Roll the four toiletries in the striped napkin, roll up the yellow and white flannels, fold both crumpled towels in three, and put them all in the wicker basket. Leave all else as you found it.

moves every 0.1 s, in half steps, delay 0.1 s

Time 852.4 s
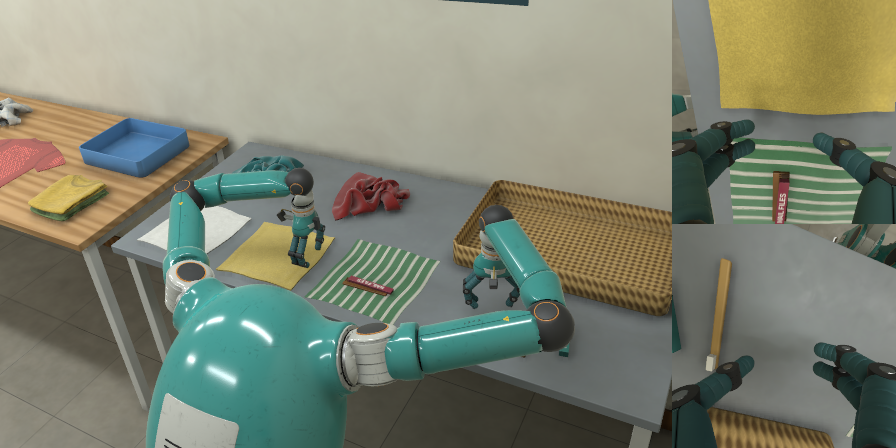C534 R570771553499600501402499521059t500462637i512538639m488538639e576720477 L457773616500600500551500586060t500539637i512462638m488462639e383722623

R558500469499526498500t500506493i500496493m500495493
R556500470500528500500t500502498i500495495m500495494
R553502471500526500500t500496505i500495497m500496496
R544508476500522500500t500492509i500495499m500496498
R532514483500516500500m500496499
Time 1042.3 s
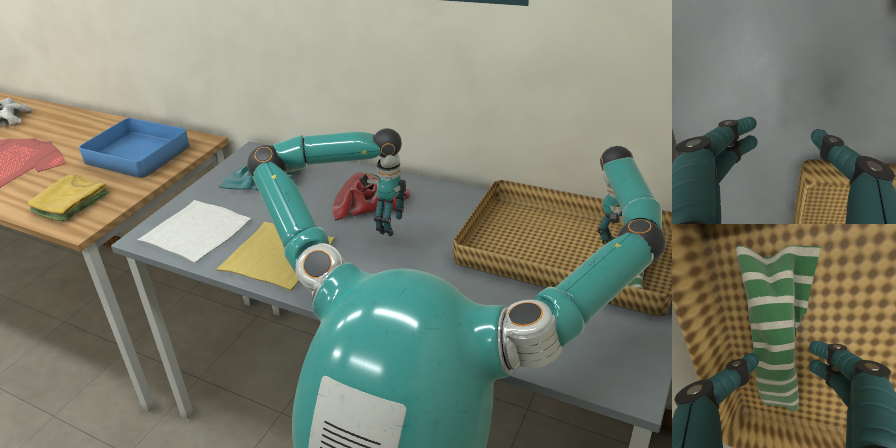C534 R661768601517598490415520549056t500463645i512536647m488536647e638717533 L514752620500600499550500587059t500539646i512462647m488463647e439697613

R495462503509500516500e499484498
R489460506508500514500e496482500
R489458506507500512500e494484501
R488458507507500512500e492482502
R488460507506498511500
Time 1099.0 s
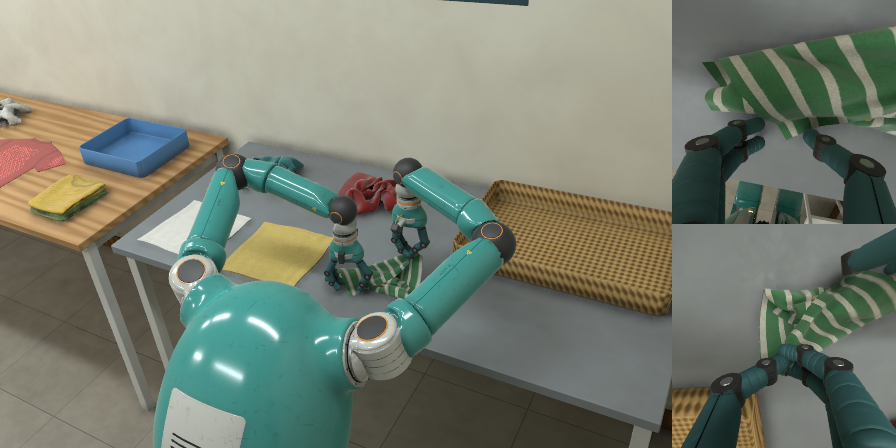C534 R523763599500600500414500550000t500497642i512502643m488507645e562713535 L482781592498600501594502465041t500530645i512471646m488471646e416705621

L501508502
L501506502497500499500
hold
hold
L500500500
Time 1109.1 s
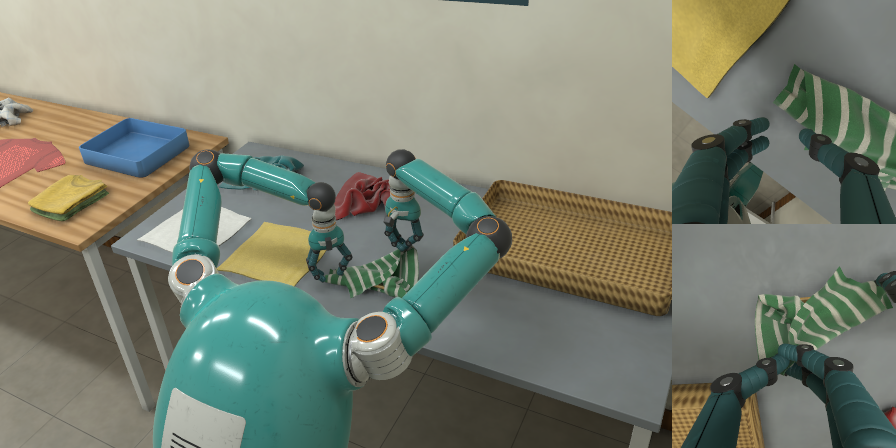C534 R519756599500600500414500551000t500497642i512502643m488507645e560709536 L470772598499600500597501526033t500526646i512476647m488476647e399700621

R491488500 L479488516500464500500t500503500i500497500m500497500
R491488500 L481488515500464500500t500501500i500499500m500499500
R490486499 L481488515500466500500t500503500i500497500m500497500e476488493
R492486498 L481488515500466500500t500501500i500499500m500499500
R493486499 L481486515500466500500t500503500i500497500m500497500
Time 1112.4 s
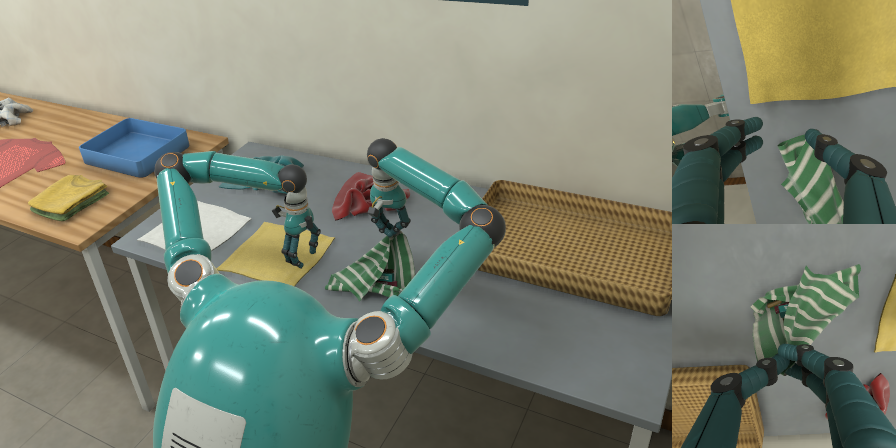C534 R512744599507599512414500550000t500497642i512502643m488507645e556702536 L453765608500600500562500579046t500532646i512469647m488469647e379698617

R494486501509500495500 L485496506500498500500
R494486501509500495500 L484498504500498500500
R492488502511500494500 L484498504500498500500
R492488502511500494500 L482496505500498500500t500501500i500499500
R494486501508500493500 L482496505500498500500
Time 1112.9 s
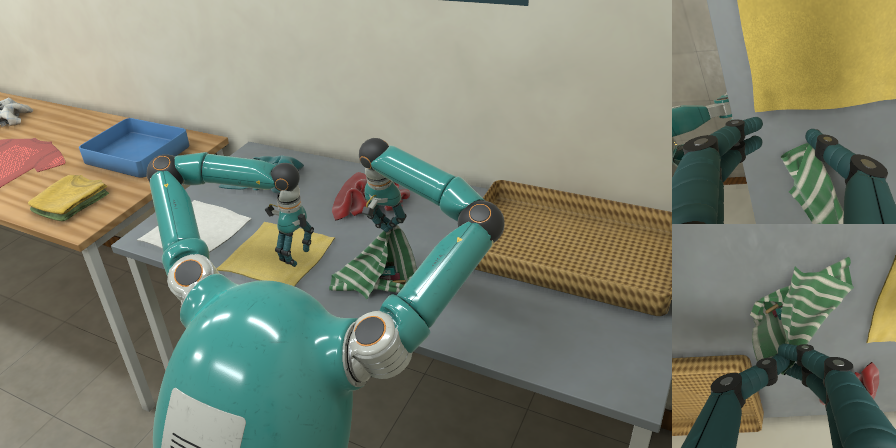C534 R510740600512597521414500550000t500497642i512502643m488507645e555699535 L449764609500600500560500580047t500533646i512469647m488468647e374699616

R494486501509500495500 L483496507500496500500
R491486500509500495500 L485496506
R494486501509500495500 L484496504501498502500i500499500m500499500
R492486502509500495500 L484496504501498502500
R494486501511500494500 L485496506500498500500e484496491
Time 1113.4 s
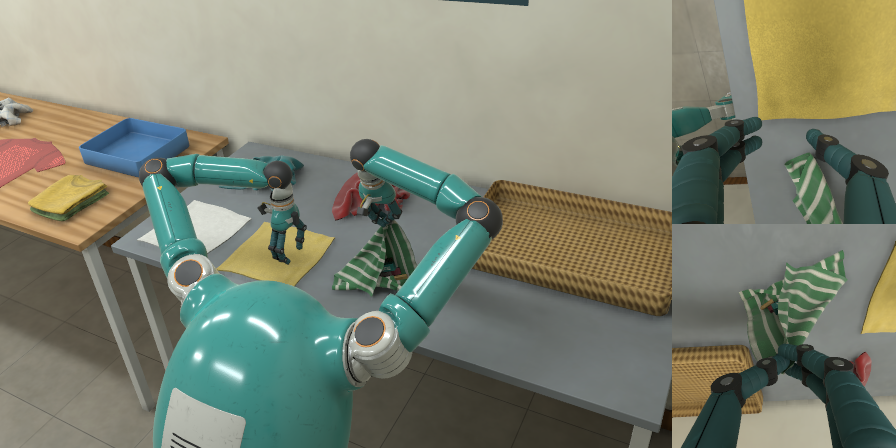C534 R508736601517594529414500550000t500497642i512502643m488507645e554696535 L444763611500600500558500581049t500533646i512468647m488468647e369700615

R494486501510500493500 L488498504
R493486499511500494500 L494500501500498500500
R492484502511500494500
R494484501511500494500 L500500500
R493484499511500494500
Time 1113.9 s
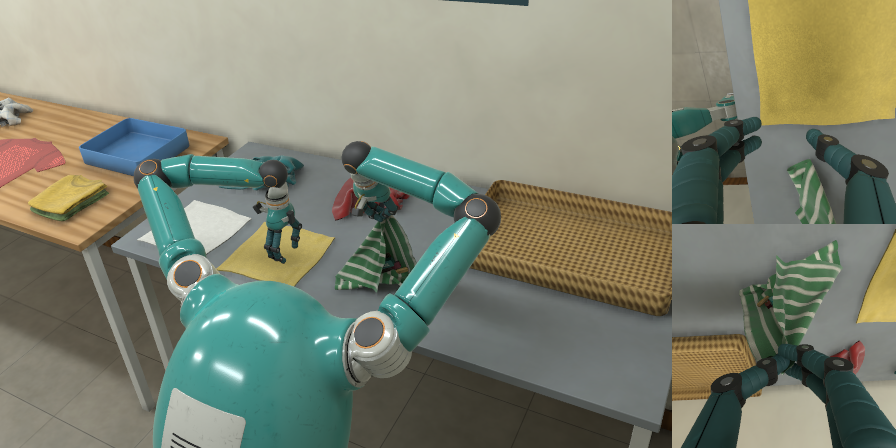C534 R507732601522590538414500550000t500497642i512502643m488507645e553694534 L443763611500600500557500582049t500533646i512467647m488467647e368700614

R494484501512500493500
R496484500511500492500
R496484500510500493500
R493484499511500494500
R494484501512500493500
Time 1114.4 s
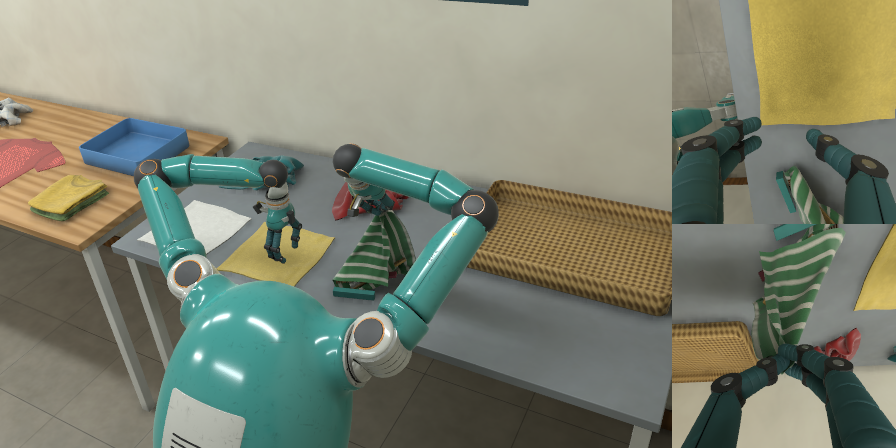C534 R505728602527584546413500550000t500497642i512502643m488507645e552691534 L443763611500600500557500582049t500533646i512467647m488467647e368700614

R494484501512500493500
R494486501511500494500
R493486499511500494500e493484495
R494484501511500494500
R494484501512500493500
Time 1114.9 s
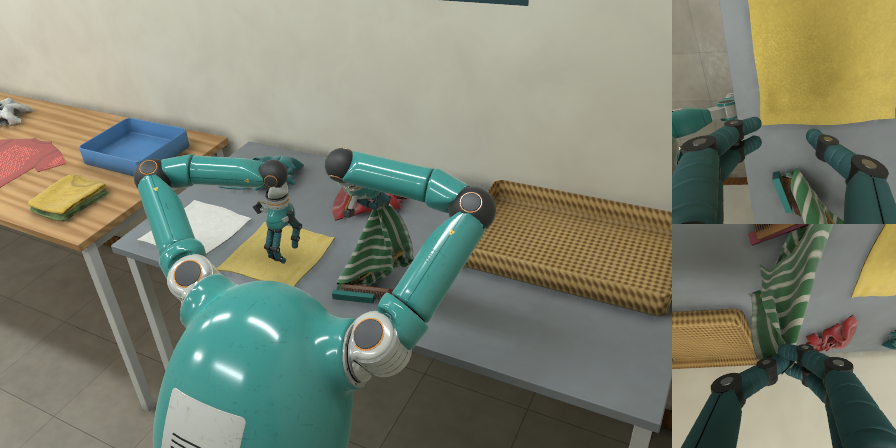C534 R503723602532577555413500550000t500497642i512502643m488507645e550688533 L443762611500600500557500582049t500533646i512467647m488467647e368699614

R496486500511500494500
R496488500509500495500
R496490500507500496500
hold
hold
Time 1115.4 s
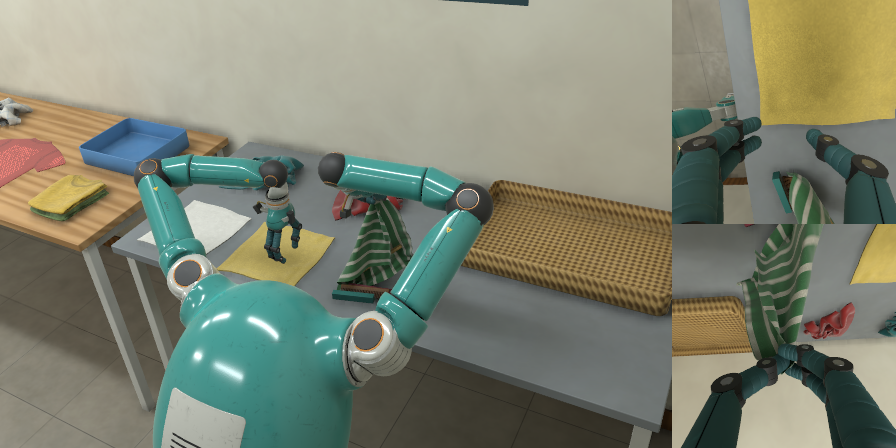C534 R502720602535571561413500550000t500497642i512502643m488507645e549686532 L443763611500600500557500582049t500533646i512467647m488467647e368699614

hold
hold
hold
hold
hold
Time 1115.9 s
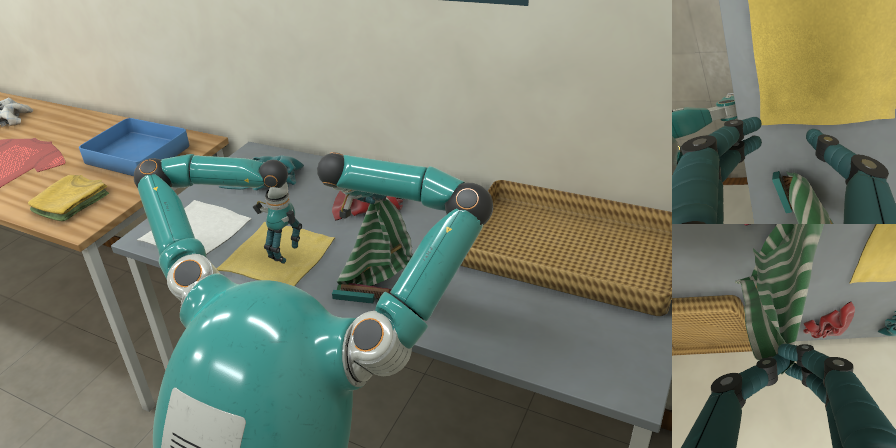C534 R502720602535571561413500550000t500497642i512502643m488507645e549686532 L443763611500600500557500582049t500533646i512467647m488467647e368699614

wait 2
R501498502 L499500498
R502494504502500499500 L496500497500502500500
R503490505504500498500 L495500496
R504490507504500495500 L494500494500502500500
R507490508 L493500492500502500500
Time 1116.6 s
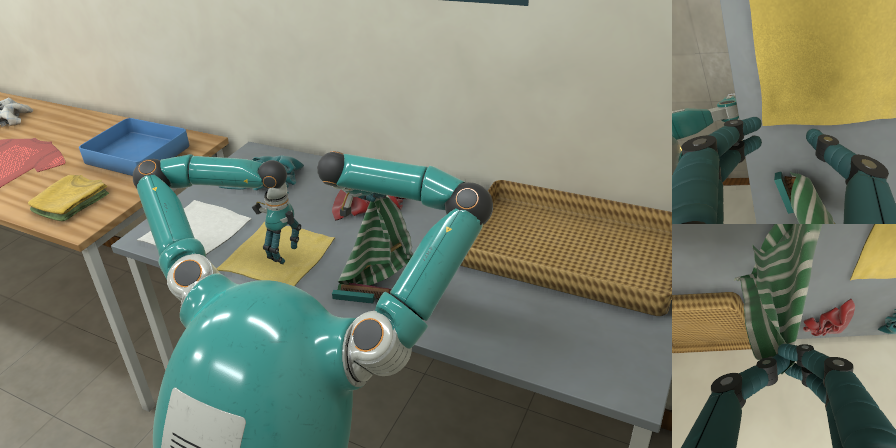C534 R503718604537569563413500550000t500497642i512502643m488507645e549686532 L442763610500600500558500581049t500533646i512467647m488467647e367700613

R504488507504500498500 L493500492500504500500
R504488507505500497500 L493500492
R504488507505500497500 L494498494500502500500
R505490509504500498500 L493498495500502500500
R505490509504500498500 L492500493
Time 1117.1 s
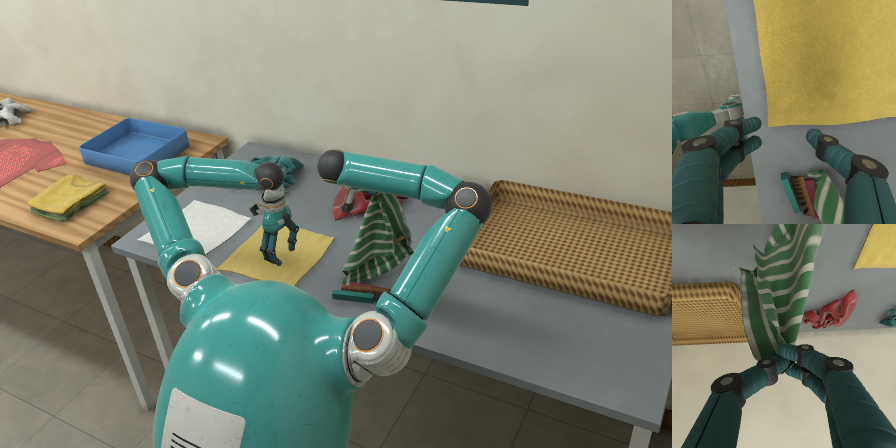C534 R504715606538566565413500550000t500497642i512502643m488507645e548685532 L440762609500600500560500580049t500533646i512467647m488467647e365700612

R506488506505502497500 L493500492500502500500
R506488506505502497500 L494500494500504500500
R504488507504500498500 L494500494
R505490509504500498500 L493500492500502500500
R505490509505500497500 L493500492500502500500
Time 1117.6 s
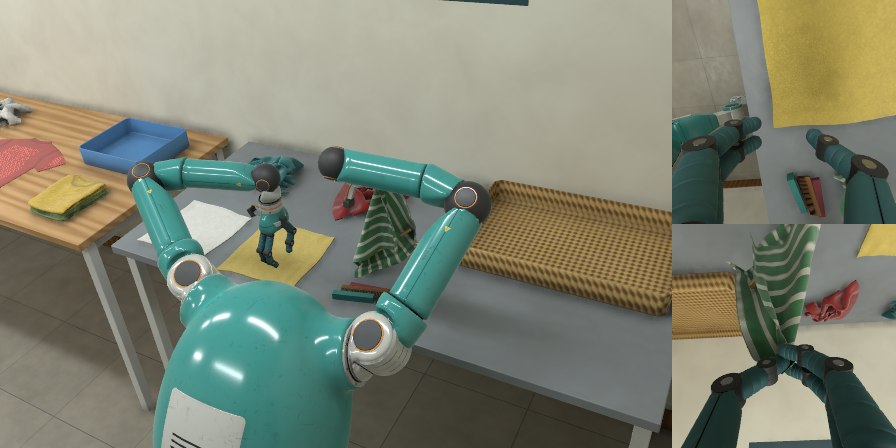C534 R506712608540563567414500551000t500497642i512502643m488507645e548685532 L438762607500600500562500578049t500533646i512467647m488467647e363700612

R504488507505500497500 L493500492
R504488507504500498500 L493500495500502500500
R504488507504500498500 L493500495500504500500
R504488507505500497500 L494500494
R504490507 L493500492
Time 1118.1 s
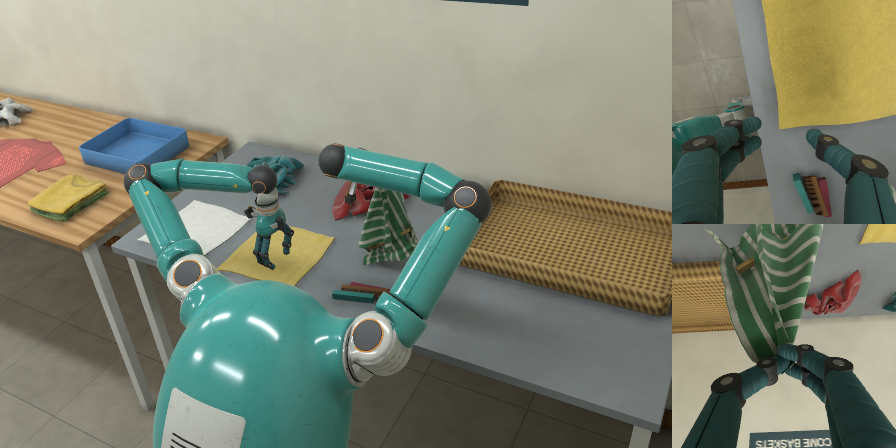C534 R507709610541559570414500551000t500497642i512502643m488507645e548684532 L436762605500600500564500577049t500533646i512467647m488467647e361701611

R506492506504500498500 L494500494500502500500
R503494505 L497500495
L499500498
R500498500
hold
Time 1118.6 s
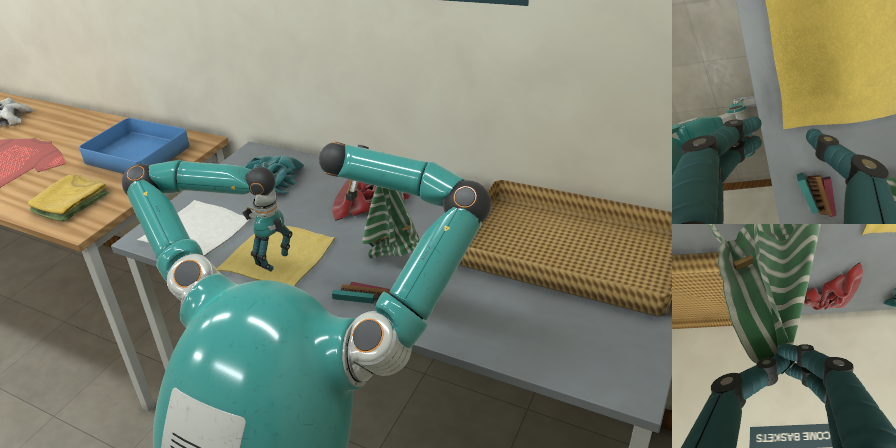C534 R507708611541558571414500551000t500497642i512502643m488507645e548684532 L436762604500600500565500576049t500533646i512467647m488467647e361701611

hold
hold
hold
hold
hold
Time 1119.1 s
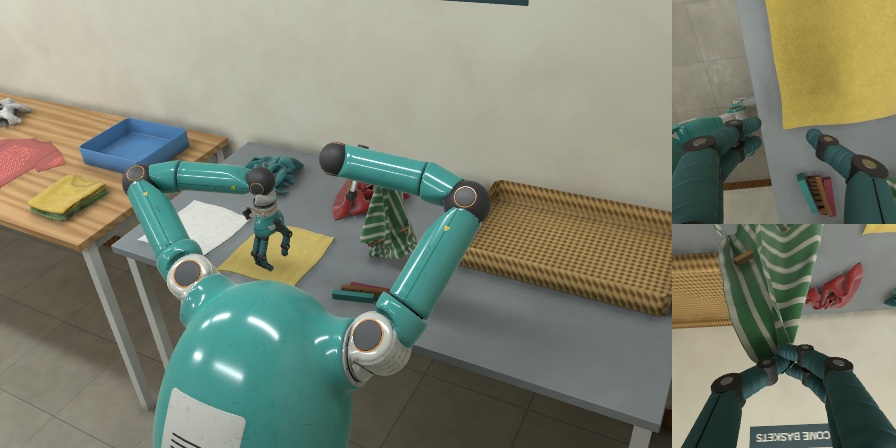C534 R507708611541557571414500551000t500497642i512502643m488507645e548684532 L435762604500600500565500576049t500533646i512467647m488467647e361701611

hold
hold
hold
hold
hold
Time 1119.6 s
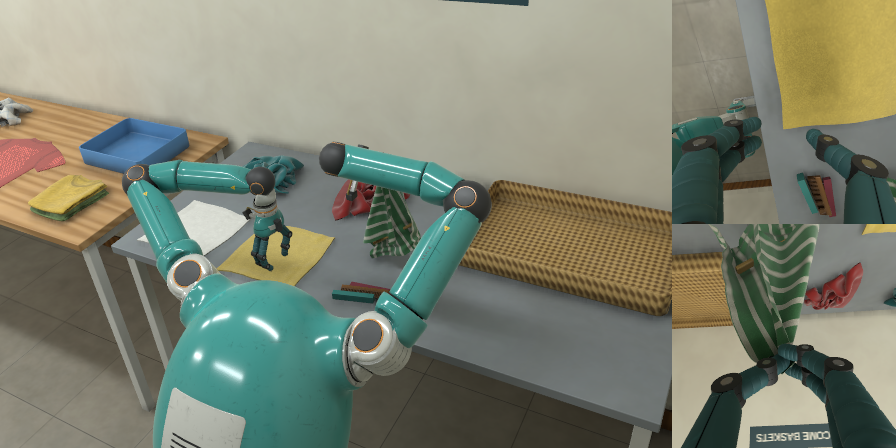C534 R507708611541557571414500551000t500497642i512502643m488507645e548684532 L435762604500600500565500576049t500533646i512467647m488467647e361701611

hold
hold
hold
hold
hold
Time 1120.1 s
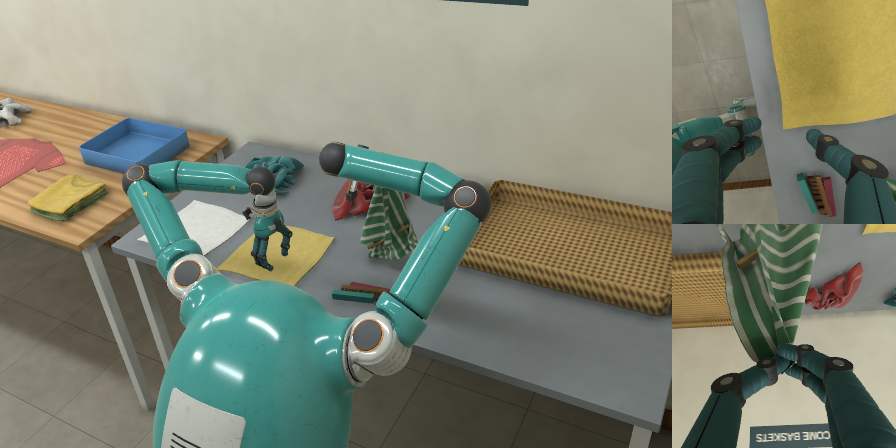C534 R507708611541557571414500551000t500497642i512502643m488507645e548684532 L436762604500600500565500576049t500533646i512467647m488467647e361701611

hold
hold
hold
hold
hold
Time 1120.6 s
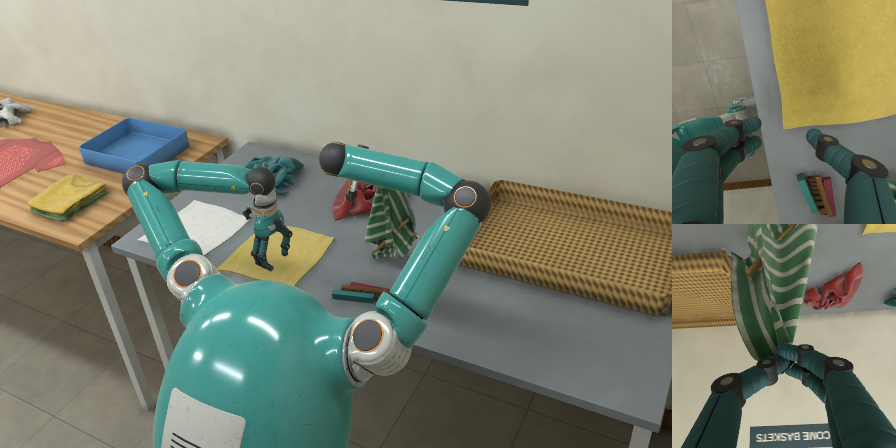C534 R507708611541557571414500551000t500497642i512502643m488507645e548684532 L436762604500600500565500576049t500533646i512467647m488467647e361701611

hold
hold
hold
hold
hold
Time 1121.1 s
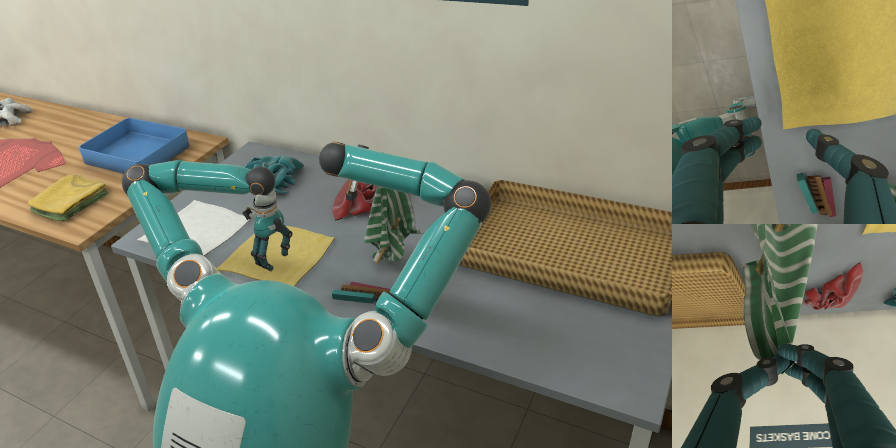C534 R507708611541557571414500551000t500497642i512502643m488507645e548684532 L436762604500600500565500576049t500533646i512467647m488467647e361701611

hold
hold
hold
hold
hold
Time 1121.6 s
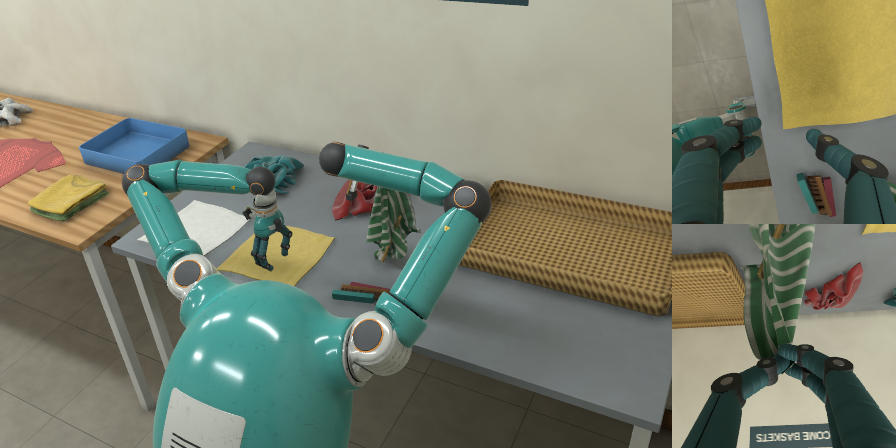C534 R507708611541557571414500551000t500497642i512502643m488507645e548684532 L436762604500600500565500576049t500533646i512467647m488467647e361701611

hold
hold
hold
hold
hold
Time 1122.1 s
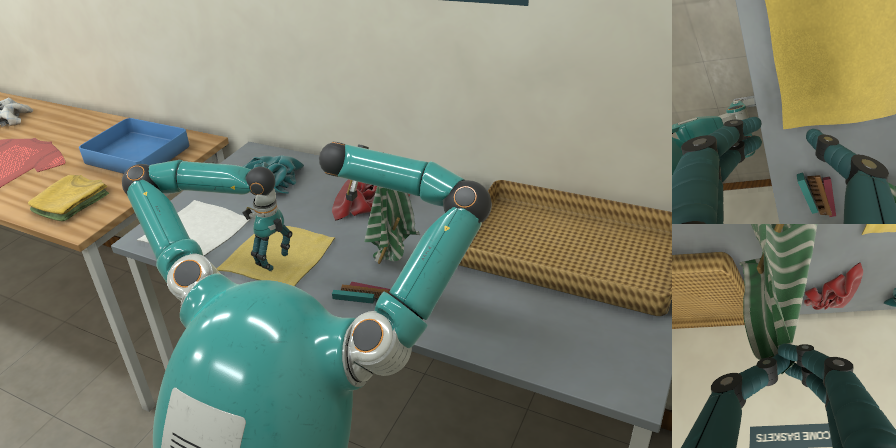C534 R507708611541557571414500551000t500497642i512502643m488507645e548684532 L436762604500600500565500576049t500533646i512467647m488467647e361701611

hold
hold
hold
hold
hold
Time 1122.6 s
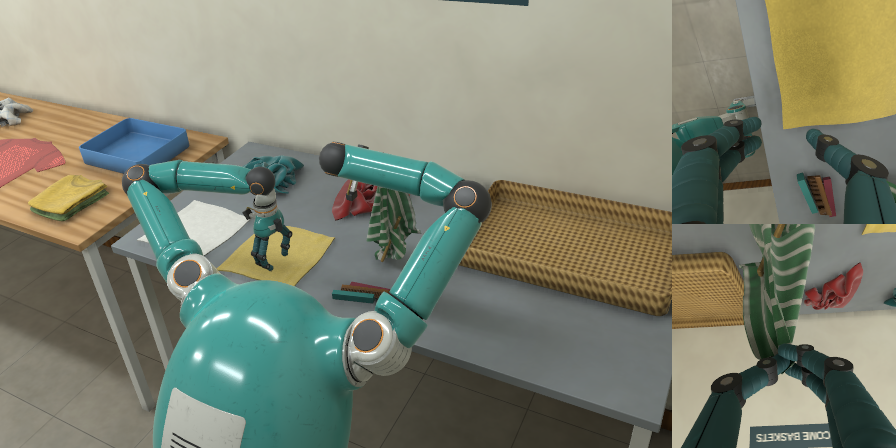C534 R507708611541557571414500551000t500497642i512502643m488507645e548684532 L435762604500600500565500576049t500533646i512467647m488467647e361701611

hold
hold
hold
hold
hold
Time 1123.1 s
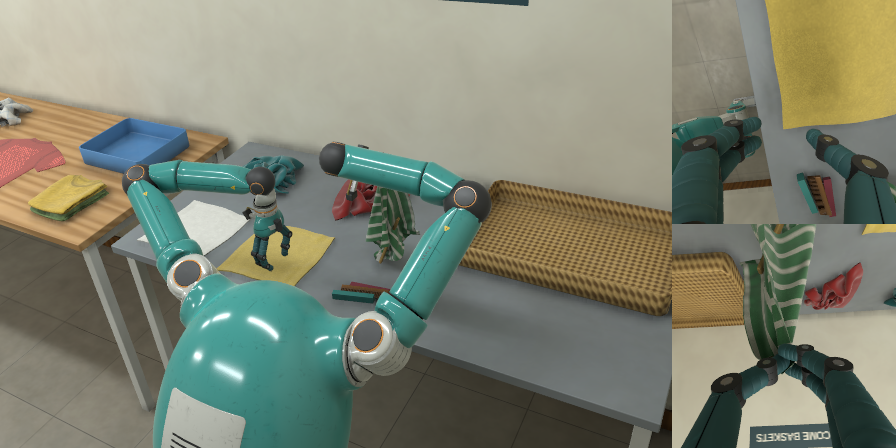C534 R507708611541557571414500551000t500497642i512502643m488507645e548684532 L436762604500600500565500576049t500533646i512467647m488467647e361701611

hold
hold
hold
hold
hold
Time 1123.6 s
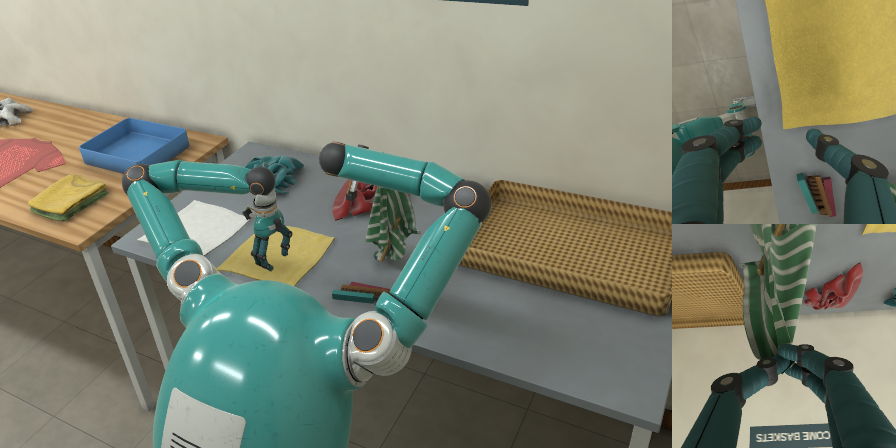C534 R507708611541557571414500551000t500497642i512502643m488507645e548684532 L436762604500600500565500576049t500533646i512467647m488467647e361701611

hold
hold
hold
hold
hold
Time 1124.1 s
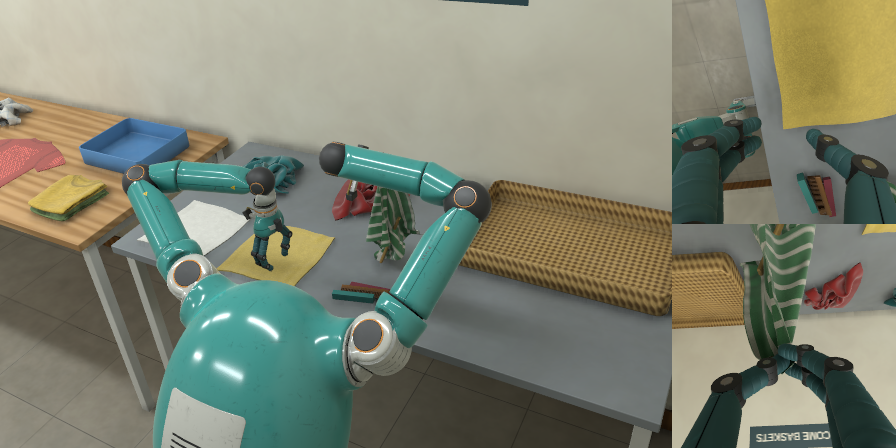C534 R507708611541557571414500551000t500497642i512502643m488507645e548684532 L436762604500600500565500576049t500533646i512467647m488467647e361701611

hold
hold
hold
hold
hold
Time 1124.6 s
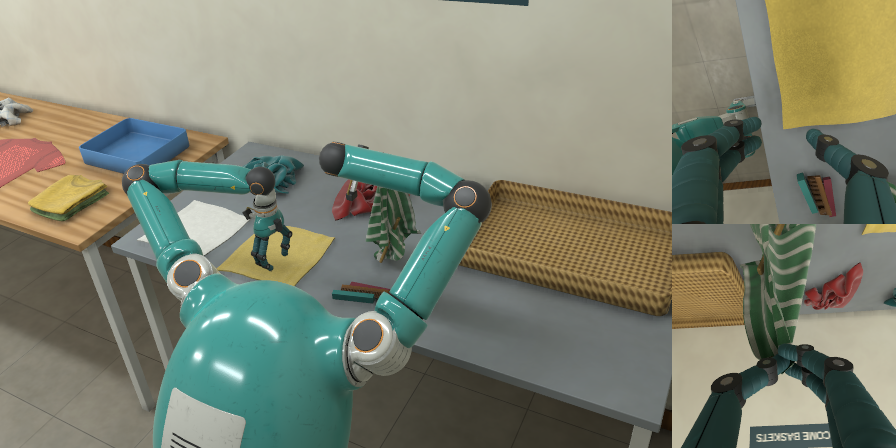C534 R507708611541557571414500551000t500497642i512502643m488507645e548684532 L435762604500600500565500576049t500533646i512467647m488467647e361701611

hold
hold
hold
hold
hold
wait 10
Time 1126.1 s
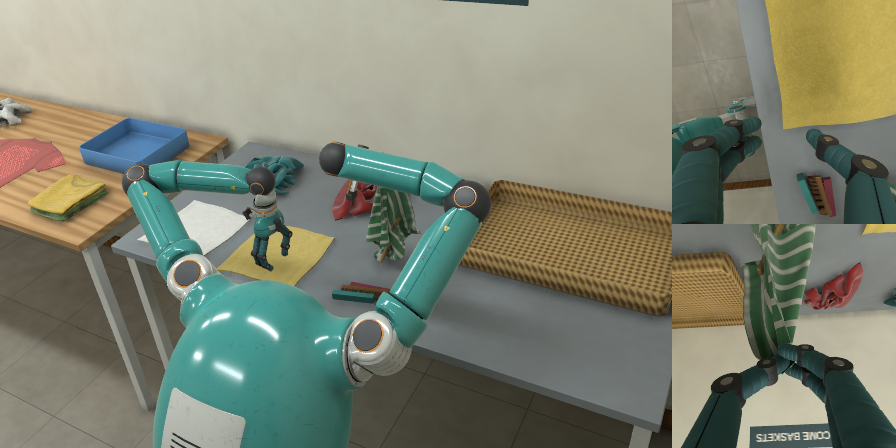C534 R507708611541557571414500551000t500497642i512502643m488507645e548684532 L436762604500600500565500576049t500533646i512467647m488467647e361701611

hold
hold
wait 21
R501498502 L505498502502508499500
R501496502502500499500 L511498503504514498500i500501500m500501500
R501494502 L517496507506522494500
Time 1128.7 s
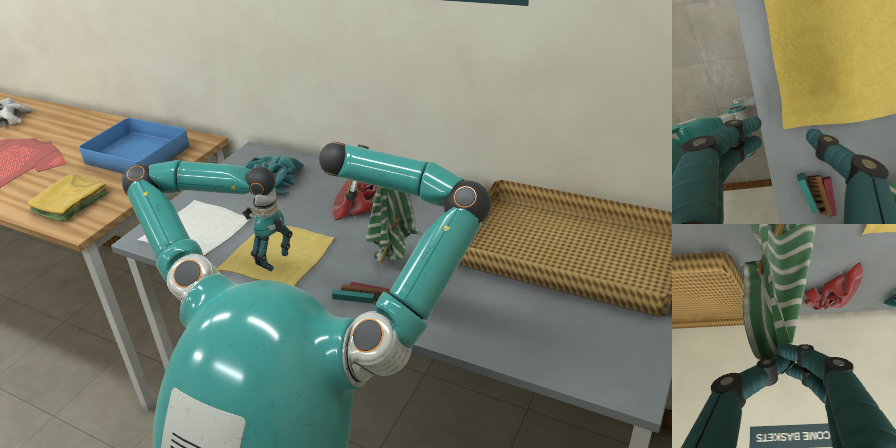C534 R508707611542557571414500551000t500497642i512502643m488507645e548684531 L436762604501600501568499574049t500533646i512467647m488467647e361701611

R502490504503500496500 L522494506508530493500t500499500
R502488504 L524494507510532493500
R502490504504500498500 L525494509511532492500t500498500i500502500m500501500
R502492504 L524496507510532493500t500499500i500501500
R502490504502500499500 L523496508510532493500t500499500
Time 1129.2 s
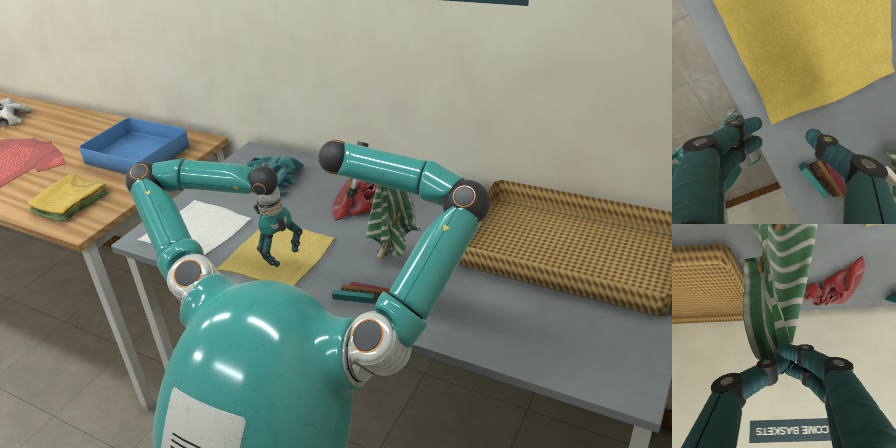C534 R508705612543555572414500551000t500497642i512502643m488507645e547684531 L443761606509599508585488552047t500532646i512469647m488468647e363700612

R502490504504500498500e496492493 L524494507510532493500i500501500m500501500
R502490504 L524494507510532493500t500499500e504494498
R504490503504500498500 L525494509510532493500m500502500
R502488504 L524492510511532492500t500498500i500501500m500501500
R502490504502500499500 L524494510511532492500i500502500m500502500
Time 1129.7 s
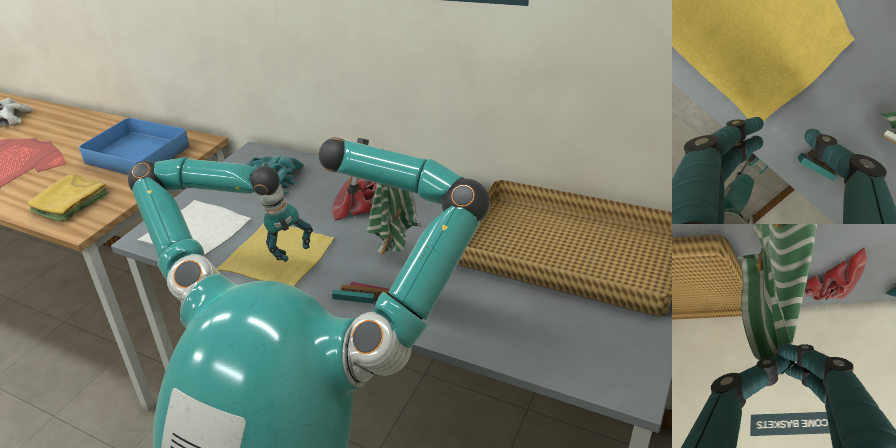C534 R509702613544552573414500551000t500497642i512502643m488507645e547682530 L450759609518597512595479523045t500531646i512470647m488470647e364700612

R500490504504500498500 L523494508510532493500
R502490504 L524496507510532493500
R502492504502500499500 L524496507510530493500t500498500
R502490504502500499500 L525496505512530493500t500499500m500501500
R502490504504500498500 L526494502517528493500
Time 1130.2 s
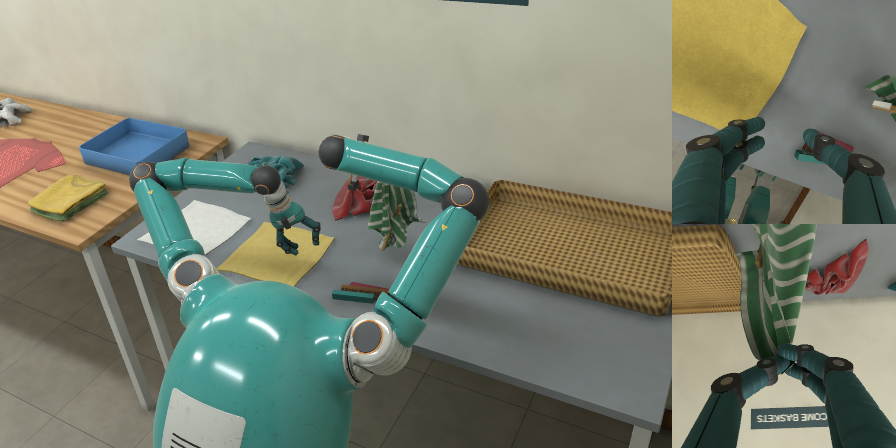C534 R509699614544550574414500551000t500497642i512502643m488507645e546682530 L456758611529595514596472493041t500529646i512471647m488471647e365701613

R502490504 L525496500519526494500
R501492502502500499500 L527496499521526493500i500501500m500501500
R501492502504500498500 L528496501524526494500
R502490504 L529496498524524494500e513490502
R502490504502500499500 L529498498522524495500
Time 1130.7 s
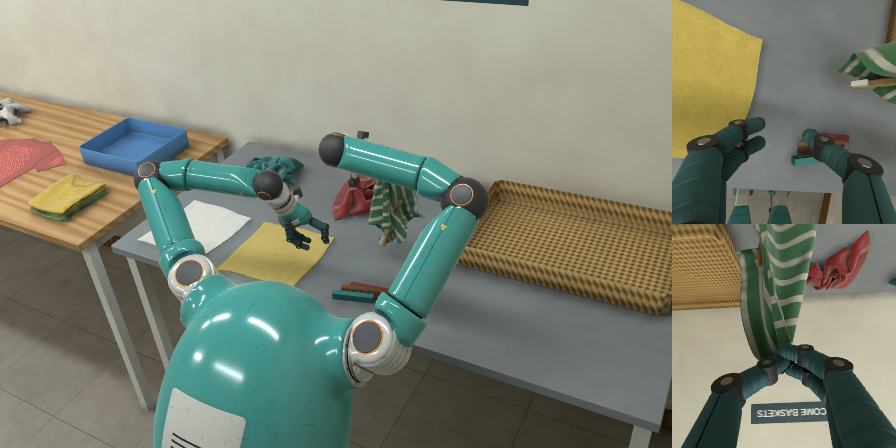C534 R510697615545548576414500551000t500497642i512502643m488507645e546681530 L464757611539589524588471464040t500529646i512472647m488472647e368700614

R502492504502498499500 L529498498522524495500t500499500i500501500m500501500
R502492504504500498500 L526498497521524493500
R504492503 L527496499523526492500
R501490502502500499500 L527496499524526494500
R502490504502500499500 L527498499524524494500
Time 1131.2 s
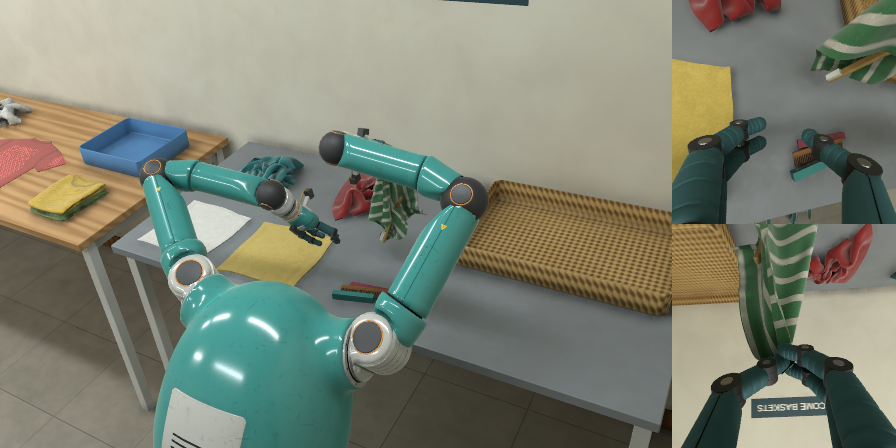C534 R510694616545546577414500551000t500497642i512502643m488507645e546681530 L472755611552579532574477436038t500528646i512473647m488473647e371701616

R502492504504500498500 L529498498522524495500
R502492504 L527498499522526495500
R502492504502500499500 L527498499522526495500
R501490502502500499500 L527498499523524492500t500499500i500501500m500501500
R501492502504500498500 L527496499523524492500
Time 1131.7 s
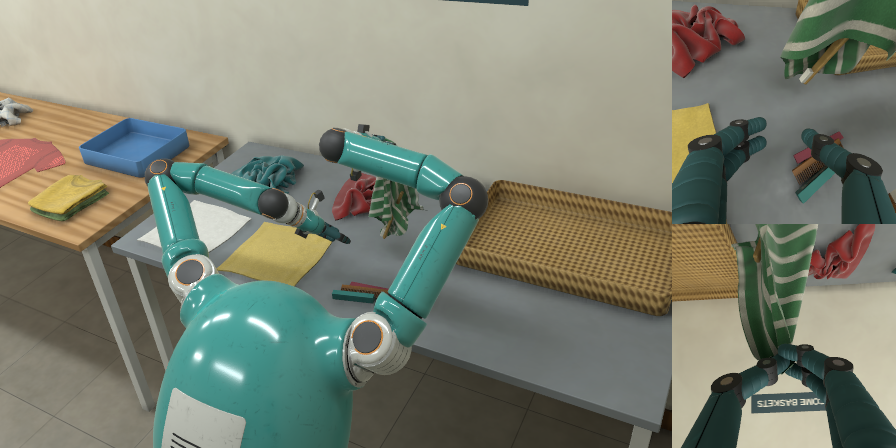C534 R511692616546544577414500551000t500497642i512502643m488507645e546680530 L479755611562571534558488419038t500528646i512473647m488473647e374703617

R502492504 L525496500522524495500
R502494504 L522498499519520497500e506500503
R501494502 L516500500512514498500
R500498500502500499500 L507498501505508497500
R500500500
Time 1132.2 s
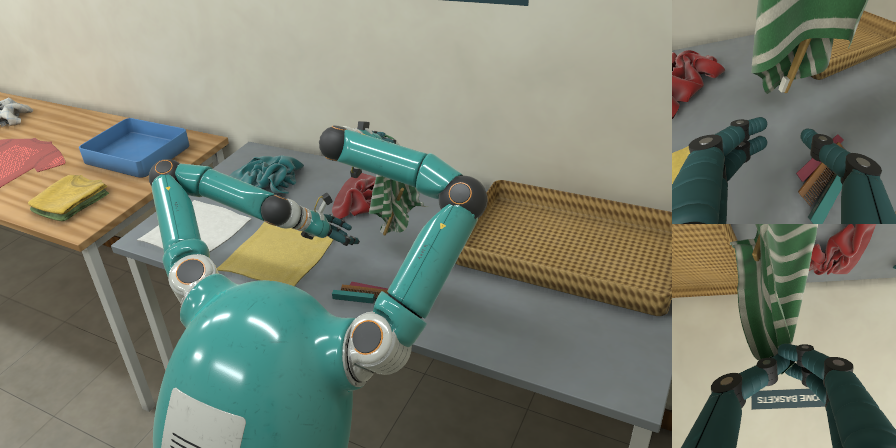C534 R511690617546542578414500551000t500497642i512502643m488507645e545680530 L485754610571562533542500409036t500527646i512474647m488474647e375704618

L500500500
hold
hold
hold
hold
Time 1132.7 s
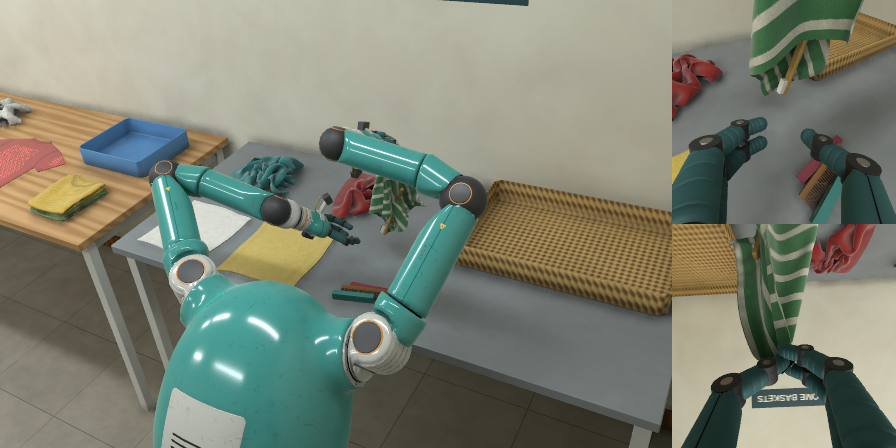C534 R511690617546542578414500551000t500497642i512502643m488507645e545680530 L485754610572562532541499409036t500527646i512474647m488474647e375704618

hold
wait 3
L505500504503500496500
L511500508505500493500
L519502510507500487500
L523502513508500482500
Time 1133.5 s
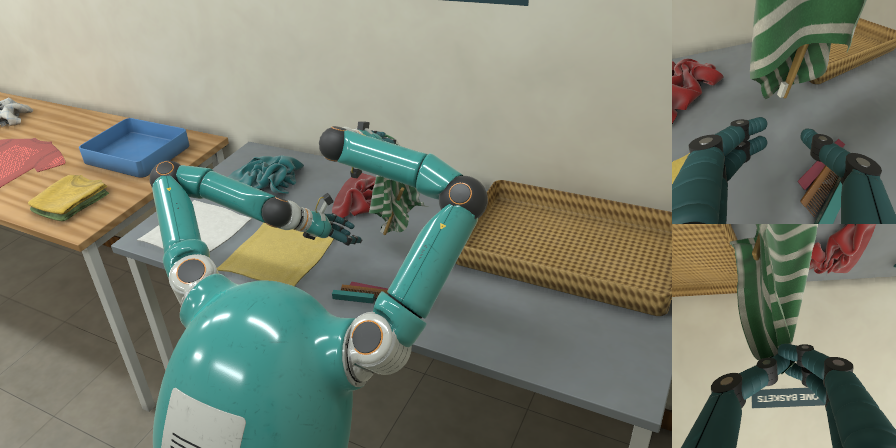C534 R511690617546542578414500551000t500497642i512502643m488507645e545680530 L488754612575557534542500409036t500527646i512474647m488474647e376706619

L525504516510500481500
L526504515510500481500t500499500i500501500m500501500
L526504515510500481500
L524504514510500481500
L521502514508500482500
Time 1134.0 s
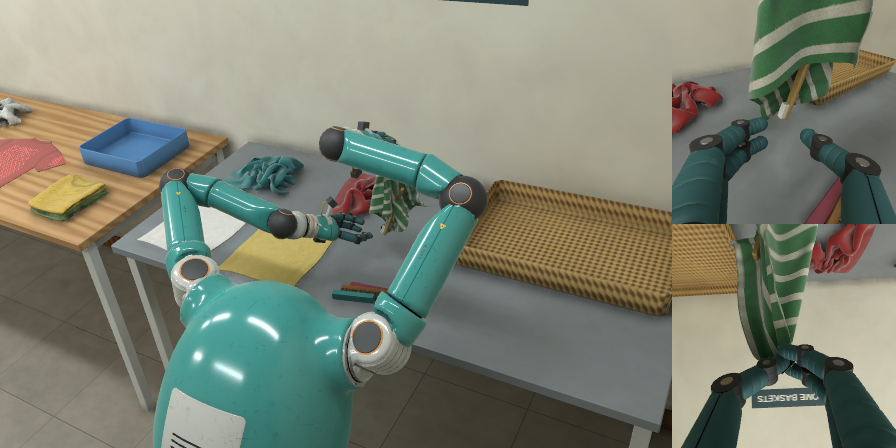C534 R511690617546542578414500551000t500497642i512502643m488507645e545680530 L495755616583540538542501409035t500526646i512474647m488475647e379714623

L521502509508500485500e508552514
Re500500500 L519504510507500487500e508572514
L516506512e505556509
L515504510e507530505
L515504508
